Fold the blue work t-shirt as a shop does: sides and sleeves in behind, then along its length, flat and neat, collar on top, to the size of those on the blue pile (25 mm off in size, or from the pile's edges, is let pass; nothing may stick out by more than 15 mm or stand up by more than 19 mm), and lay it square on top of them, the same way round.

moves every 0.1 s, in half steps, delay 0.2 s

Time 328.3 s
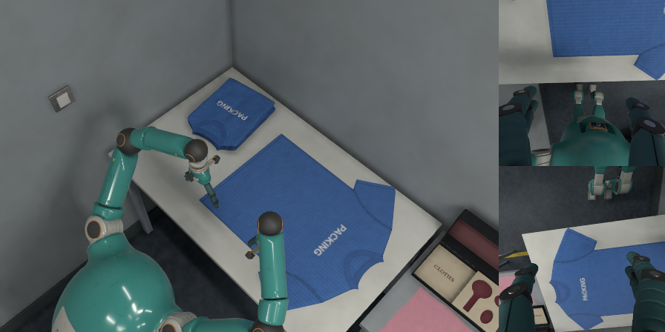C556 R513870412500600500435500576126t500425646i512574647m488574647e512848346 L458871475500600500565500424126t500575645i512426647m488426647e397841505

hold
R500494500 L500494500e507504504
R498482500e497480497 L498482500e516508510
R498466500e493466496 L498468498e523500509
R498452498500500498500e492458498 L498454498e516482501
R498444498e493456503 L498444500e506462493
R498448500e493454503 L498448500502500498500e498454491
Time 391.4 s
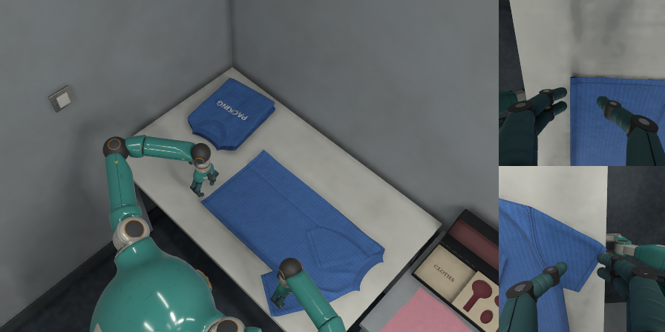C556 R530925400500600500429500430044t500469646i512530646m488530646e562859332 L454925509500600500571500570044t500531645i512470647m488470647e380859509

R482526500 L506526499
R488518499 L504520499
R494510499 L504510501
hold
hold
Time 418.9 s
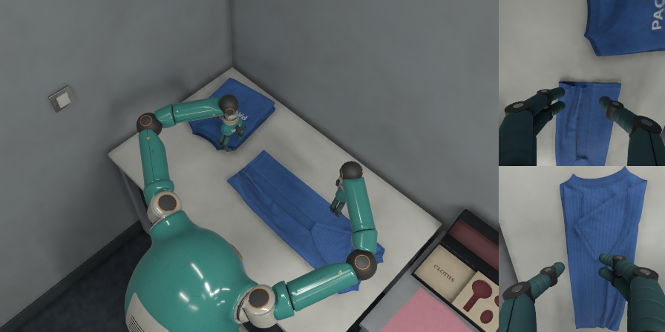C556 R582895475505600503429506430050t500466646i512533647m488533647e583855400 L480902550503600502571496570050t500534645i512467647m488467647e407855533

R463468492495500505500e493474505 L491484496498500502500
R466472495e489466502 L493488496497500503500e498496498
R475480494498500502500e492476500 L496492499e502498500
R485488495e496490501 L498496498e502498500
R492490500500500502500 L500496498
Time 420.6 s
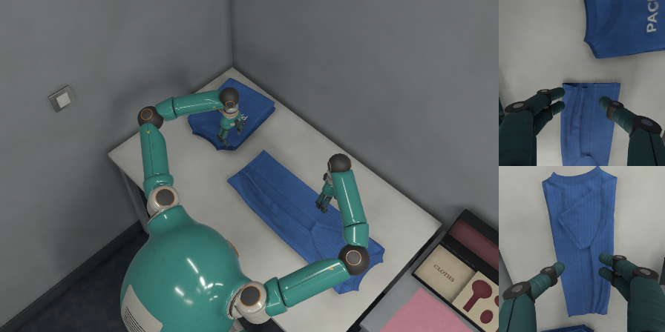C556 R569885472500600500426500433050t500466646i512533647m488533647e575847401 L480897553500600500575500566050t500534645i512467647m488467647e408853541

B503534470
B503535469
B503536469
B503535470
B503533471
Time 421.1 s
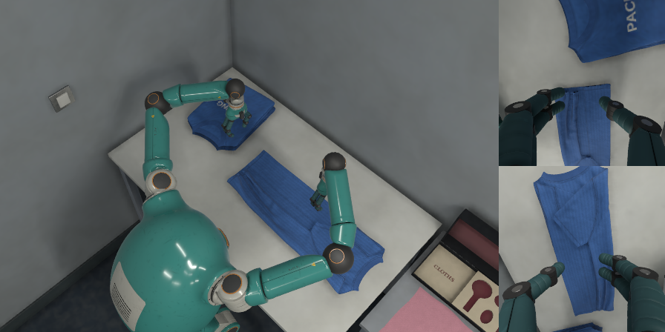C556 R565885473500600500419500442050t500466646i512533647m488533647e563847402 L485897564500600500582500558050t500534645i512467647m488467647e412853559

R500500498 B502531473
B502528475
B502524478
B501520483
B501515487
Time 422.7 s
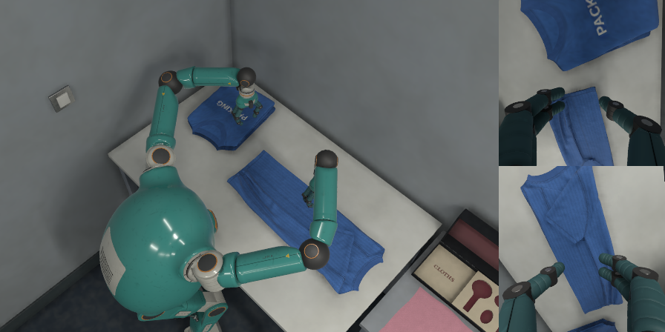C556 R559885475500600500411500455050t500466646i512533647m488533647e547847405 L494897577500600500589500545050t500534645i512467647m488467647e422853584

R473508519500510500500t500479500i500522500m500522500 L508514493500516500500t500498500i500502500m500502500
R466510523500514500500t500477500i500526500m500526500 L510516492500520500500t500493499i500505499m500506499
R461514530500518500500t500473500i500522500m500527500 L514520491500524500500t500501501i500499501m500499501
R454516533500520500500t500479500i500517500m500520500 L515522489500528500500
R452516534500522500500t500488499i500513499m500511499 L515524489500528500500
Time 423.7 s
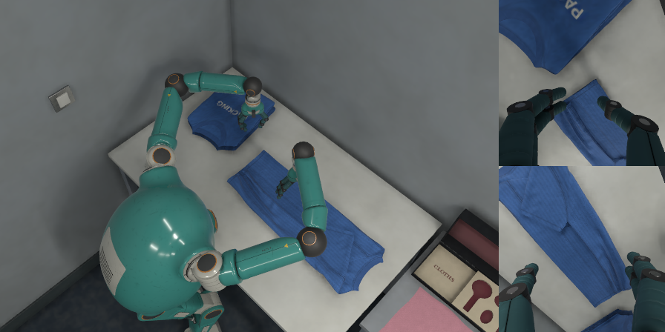C556 R541891488500600500402500481126t500425646i512574646m488573647e546846416 L500906573500600499600500508046t500532646i512469647m488469647e428857584

R452516534500522500500 L517524489500528500500
R452516533502522500500 L517524489500528500500
R452516533502520500500e486494534 L515524489502528500500
R452516534500520502500 L515524489502528500500
R452516534500520502500 L515524489500530500500
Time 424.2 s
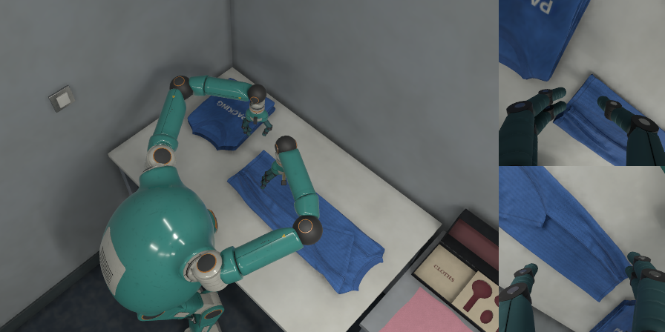C556 R527895498500600500400500502126t500425645i512574646m488574647e543847426 L505913570500600499598500480046t500532646i512469647m488469647e432860584

R454518535500520500500 L514526491500530500500
R454514535502522500500 L515524489500528498500
R452514534502522500500 L515522489500528498500
R452516534500520500500 L515522489500530500500
R452516533500520500500e473496539 L515524489500528500500
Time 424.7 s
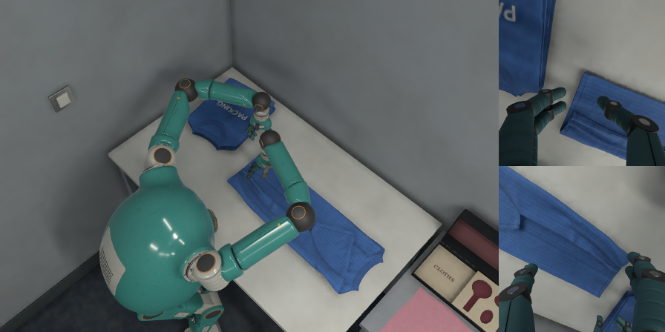C556 R514900507500600500402500522126t500425645i512574646m488574647e538847437 L509920567500600500589500454046t500532646i512469647m488469647e436864583

R459514530502518500500 L514522491500524500500e515508497
R464512525502516500500 L512518492500522500500e513504497
R473508519500512500500 L510512494500518500500
R481506514500508500500 L505510495500512500500
L503506497
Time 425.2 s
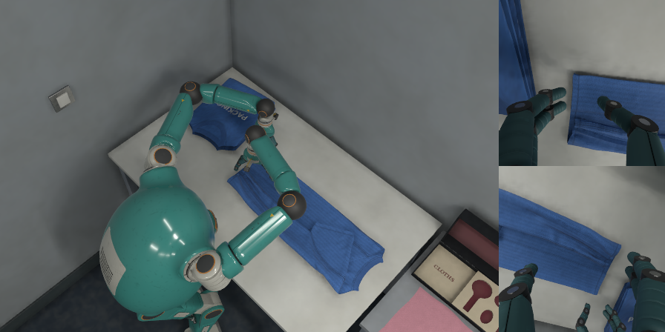C556 R502904516500600500408500539126t500425645i512574646m488574647e532847447 L513926564500600500574500433046t500532646i512469647m488469647e441866583

R498500502
hold
hold
R500508500498504500500
R498516502496508501500
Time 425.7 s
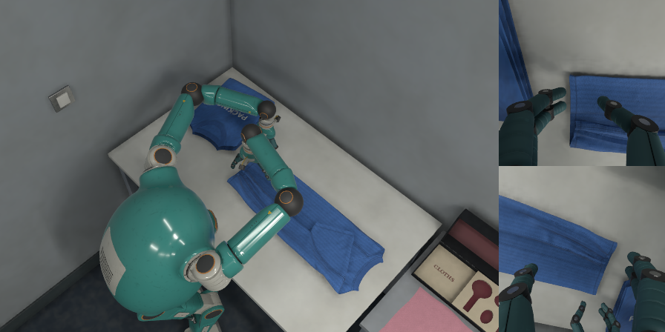C556 R499905518500600500409500542126t500425645i512574646m488574647e530847450 L513927563500600500570500429046t500532646i512469647m488469647e442867582

R494524501495512503500 L500502500
R492532500493516505500 L502504498
R494540501490520506500 L503506497
R493544503490522506500 L500508498
R491546502490522506500 L500512498
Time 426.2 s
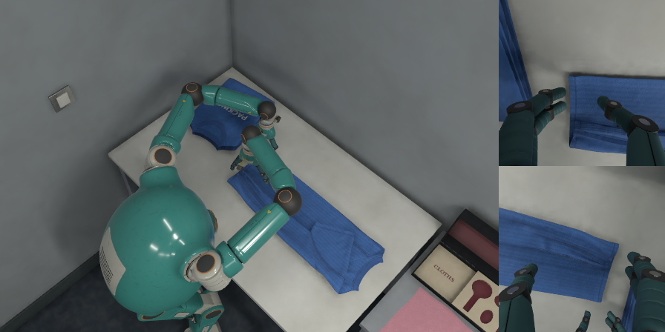C556 R498911518497600495415500552126t500425645i512574646m488574647e529850452 L514928563500600500570500429046t500532646i512469647m488469647e442867582

R494546501490524506500e495524511 L500514498
R494546501490524506500e496524509 L500516498
R496546501490522506500e495528511 L502516500
R498548500490522506500 L502518500
R500546500490522506500 L500520500500500498500
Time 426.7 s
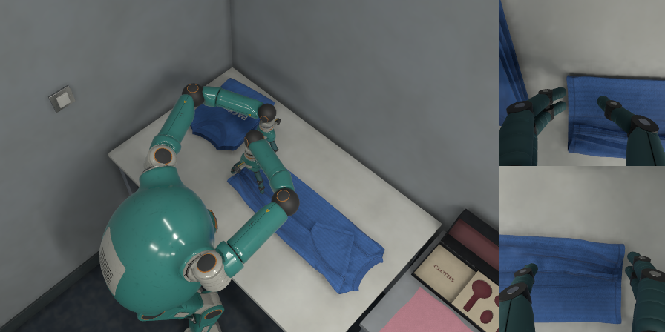C556 R496923518489599487428501570126t500425645i512574646m488574647e528858455 L514931563500600500570500429046t500532646i512469647m488469647e442869582

R500544500493516505500 L500526500
R500546500 L500530500
R500542500500502500500 L500534500
R500536500 L500536500
R500526500 L500530500
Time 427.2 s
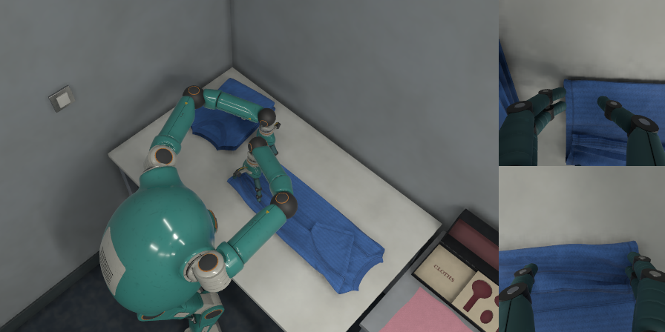C556 R496936518483597483438503579126t500425645i512574646m488574647e527867458 L514938563500600500570500429046t500532646i512469647m488469647e443872582

R500518500 L500520500
R500508500 L500510500
L500504500
R500500500
hold
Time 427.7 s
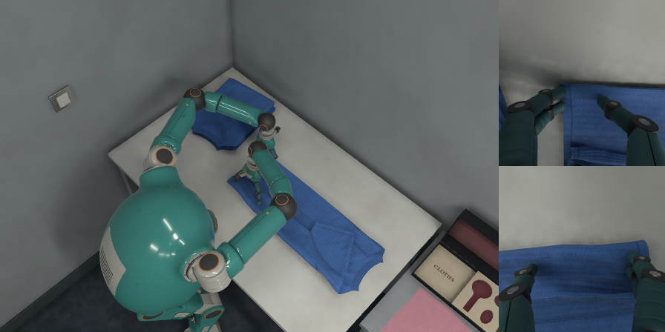C556 R496941518483597483439503579126t500425645i512574646m488574647e527871458 L514944563500600500570500429046t500532646i512469647m488469647e443875582

hold
L500502500
L500506500
L500508500
L500506500
L500506500
hold
L500504500
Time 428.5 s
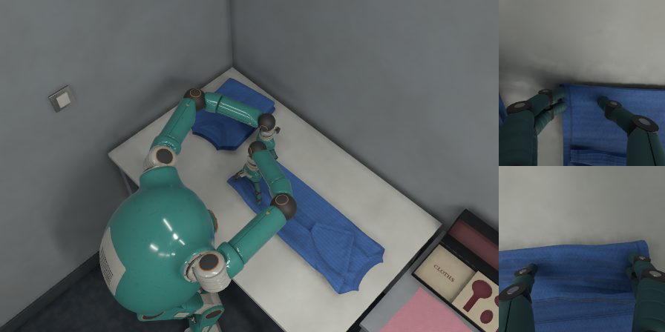C556 R496941518483597483439503579126t500425645i512574646m488574647e527871458 L514945563500600500570500429046t500532646i512469647m488469647e443875582

L500506500
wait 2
Lm500499500
Li500501500
hold
Lt500501500
hold
L500506500
R500502500
hold
R500502500
R500502500
hold
R500502500
R500502500 Lt500500499
R500502500 Lm500499501
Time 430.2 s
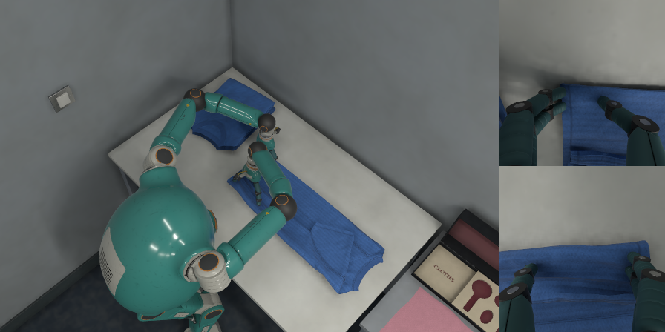C556 R495942518483597483439503579126t500425645i512574646m488574647e527871458 L514946563500600501571500429046t500532646i512469646m488469646e443875582

R500502500
hold
R500502500 Lt500500501
hold
R500502500
Li500500501
Lm500498501
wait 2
R502502502
R502504502
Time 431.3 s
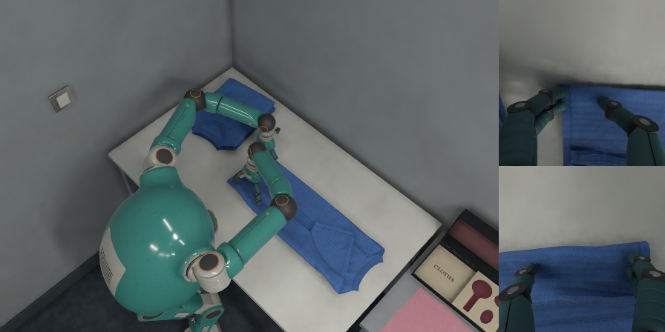C556 R495943518483597483439503579126t500425645i512574646m488574647e527872458 L514946563500600501571500429046t500532646i512469647m488469647e443875582

R500504500
R500504500
Li500500499
R502504500i500499500
R500504500 Lm500499500
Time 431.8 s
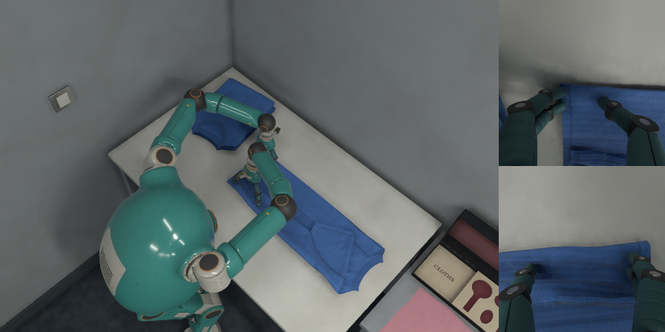C556 R495943518483597483439503579126t500425645i512574646m488574647e527872458 L514946563500600501570500429046t500532646i512469647m488469647e443875582

R500504500
R500500500
Li500501501
hold
hold
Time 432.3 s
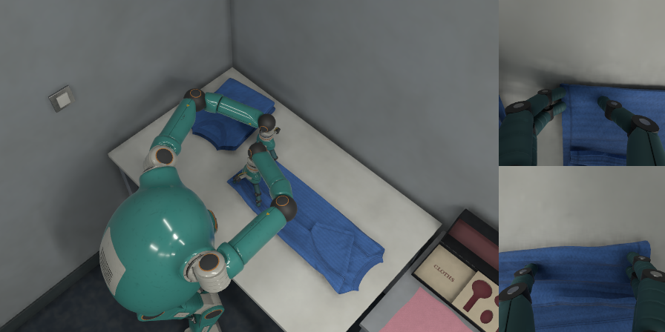C556 R495943518483597483439503579126t500425645i512573647m488574646e527872458 L514946563500600500570500429046t500532646i512469646m488469646e443876582

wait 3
R498502500500498500500 Lt500500499
R495502497500496500500
R495502493500494500500m500500501
R493502492500494500500
R492502492500494500500 Lt500500501m500498501
R492502492500492502500
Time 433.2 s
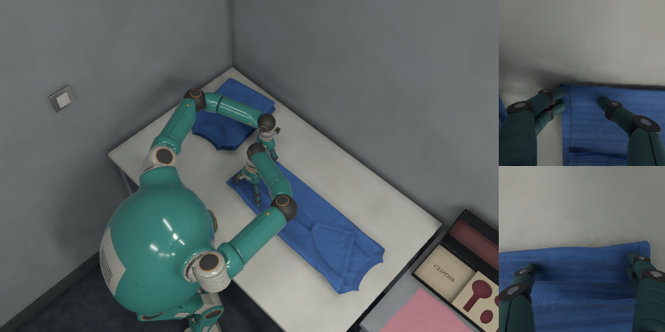C556 R495944517483597483437502577126t500425645i512573647m488575646e528872457 L514946563500600501570500429046t500532645i512469647m488469646e443875582

R492502492500492502500
R492502492498494500500m500498500
R492502492498494500500i500501500
R492502490500492500500
R494502490500492500500m500498500
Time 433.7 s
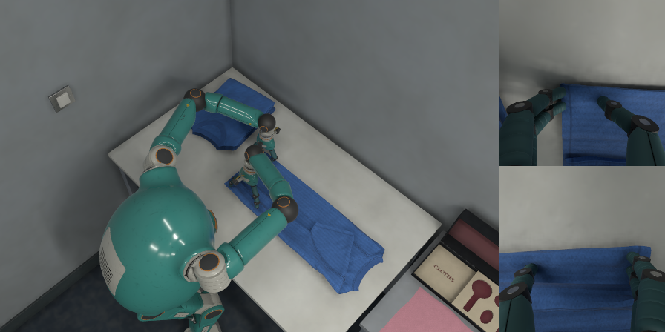C556 R492944515483597483432502573126t500425645i512573647m488575647e528872457 L514946563500600501571500429046t500532646i512469647m488469647e443875582

R493502492500494500500
R493502492500494502500m500498501
R492502492500494502500 Lt500501500i500501500
R492502492500494500500
R493502492500494500500
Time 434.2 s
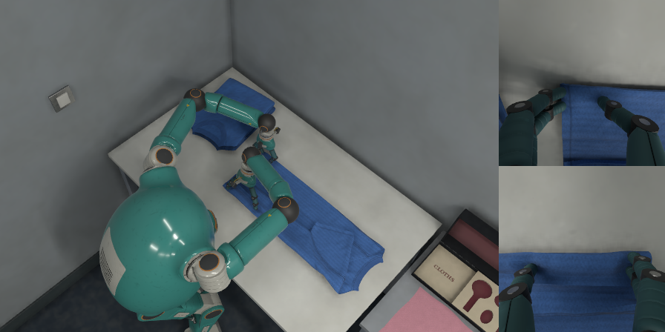C556 R490944512484597482427501569126t500425645i512575646m488574646e529872456 L514946563500600501571500429046t500532646i512469647m488469647e443875582

R495502493500494500500i500499500
R495502495
R497502497498496500500
hold
hold
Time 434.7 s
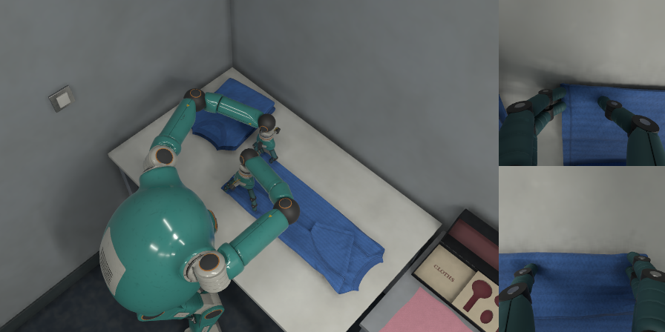C556 R488944510485597482424500565126t500425645i512574647m488574647e530872455 L514946563500600501571500429046t500532646i512469647m488469647e443875582

R500502500500500500500
hold
hold
R500498500
R500494500
R500488500m500499500
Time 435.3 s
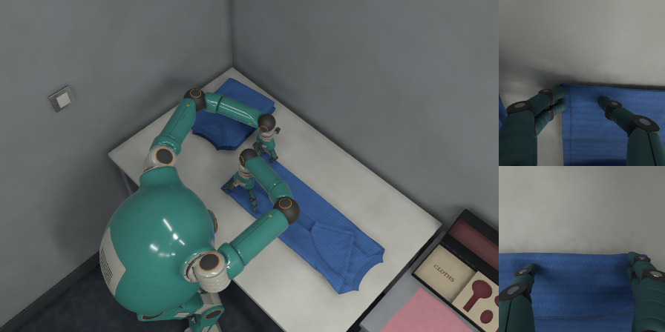C556 R488944510485597482424500565126t500425645i512573647m488574647e530873455 L514946563500600501571500429046t500532646i512469647m488469647e443875582

R500484502
R500482502m500501500
R500482502
R500490502m500501500 Lt500500499
hold
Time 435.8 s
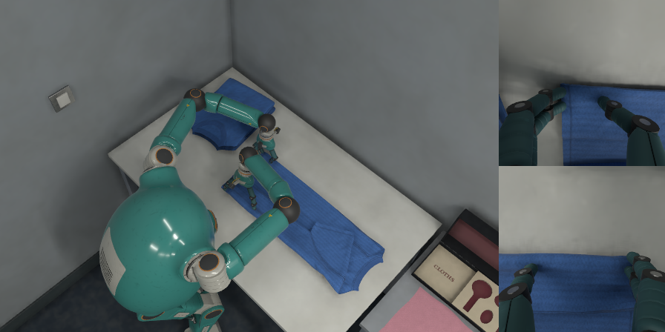C556 R488941510485597481424500564126t500425645i512573647m488573647e530871455 L514946563500600501571500429046t500532646i512469647m488469647e443875582

hold
R500500500
Rt500505500i500496500m500496500 Lt500500501
R500494502t500513500i500488500m500488500
R499488504t500512500i500488500
R497488505502502498500t500510500i500489500m500490499
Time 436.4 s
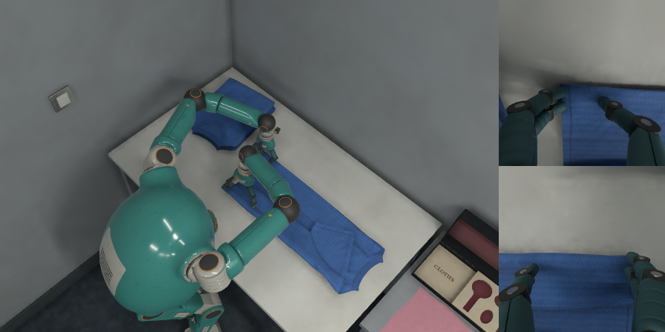C556 R488939510485597481423500564126t500428646i512571647m488571647e530870455 L514946563500600501571500429046t500532645i512469647m488469647e443875582

R495490505505502497500t500507500i500489500m500490500e500484498
R495492505505502495500t500505500i500489500m500489500e498482502
R494492507505504495500t500505500i500489500m500489500
R492492508505504497500t500506500i500489500m500489500
R492492508505502497500t500507500i500488500m500489500
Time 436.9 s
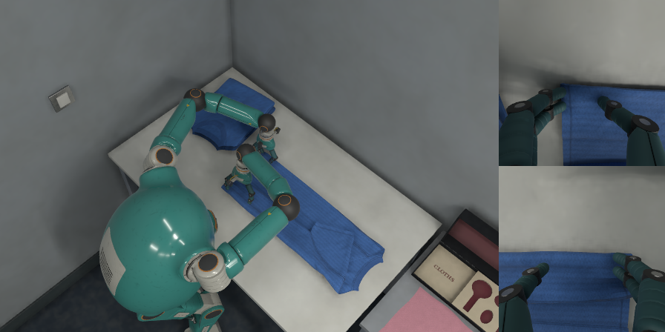C556 R487936511487598484424500565095t500442646i512553647m488555647e529867456 L514946563500600501571500429046t500532646i512469647m488469647e443875582

R492494510505502495500t500508500i500488500m500489500
R489494512505502495500t500509500i500488500m500488500
R487494512505502495500t500509500i500495500m500489500
R489494514505502495500t500509500i500495500m500495500
R488494516505502495500t500509500m500496500
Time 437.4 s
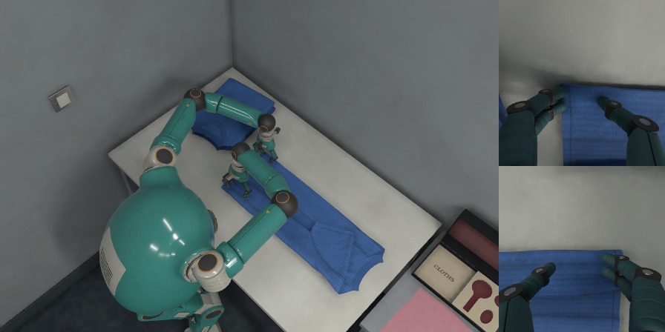C556 R484934514491599490426500568065t500454646i512535647m488536647e528865457 L514946563500600501571500429046t500532646i512469647m488469647e443875582

R486496517505502497500t500500499i500498500 Li500500499m500497501
R484496517505502497500t500508498i500492498m500492498
R484496517505504495500t500504500i500499500m500499500
R484496519505504495500t500505500m500501500
R482498519505502495500t500504500i500498500m500499500
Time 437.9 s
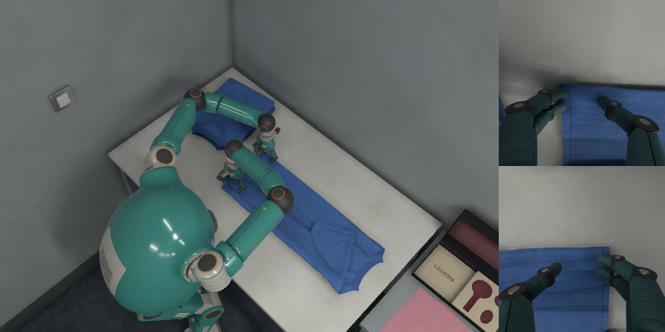C556 R480933519495600495428500569048t500464645i512529646m488528646e524863460 L514946563500600500571500429046t500532646i512469646m488469647e443875582

R484500517505502495500t500502500i500501500m500502500 Li500501501
R486500515505502497500e483490513
R489500514m500502500
R492500510502500498500
L500508500m500497500
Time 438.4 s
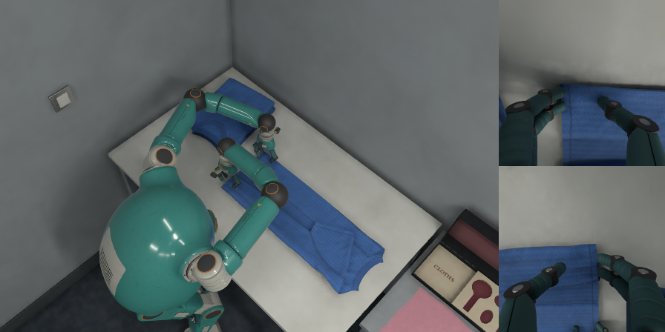C556 R476932523499600499429500571045t500468645i512530646m488530646e520861464 L514946563500600500571500429046t500532646i512469646m488469647e443875582

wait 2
L500506500
hold
Lt500501499m500498501
hold
Li500502500
Lt500501500
Lt500500501
Lt500498500i500503500m500501500
R502504500 Lt500494499i500505499m500505499
R502508500 Lt500491498i500508499m500507499
R502512500 L500506500t500494499i500506499
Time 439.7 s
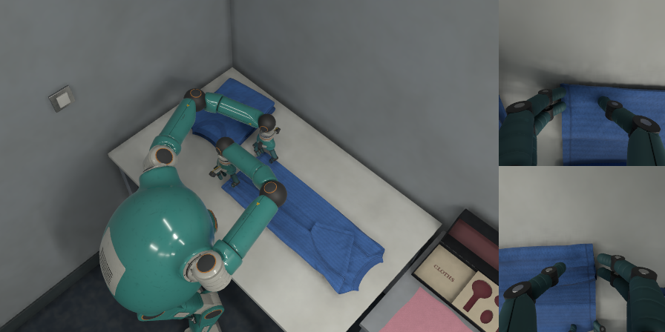C556 R475932524500600500429500571046t500468645i512530646m488531646e518861465 L514946563500600501571500429046t500532645i512469646m488469646e443875582

R502516498 Lt500497500m500504500
R502520498
R502522498 L500506500t500500501i500501501m500501501
R502524498 Lt500501501i500500501m500500501
R503524497
